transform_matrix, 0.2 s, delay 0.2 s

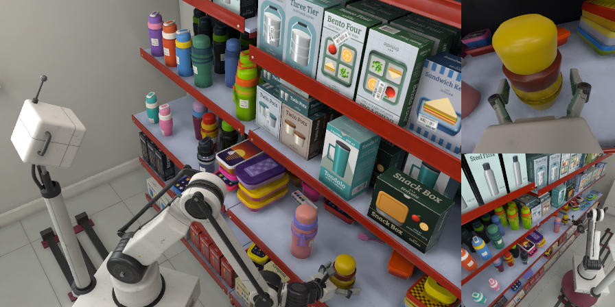R 261 -696 44, 77 -53 -34, -57 -82 0, 118. Base. Camera -763 -644 1357, 74 26 -62, 33 -94 -1
matrix: 0.282 -0.566 0.775 0.261 -0.197 -0.824 -0.530 -0.696 0.939 -0.003 -0.344 0.044; gripper: 0.118
base: 0.000 0.000 0.000

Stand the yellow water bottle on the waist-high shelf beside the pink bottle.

matrix: 0.280 -0.566 0.775 0.205 -0.195 -0.824 -0.531 -0.658 0.940 -0.002 -0.342 0.070
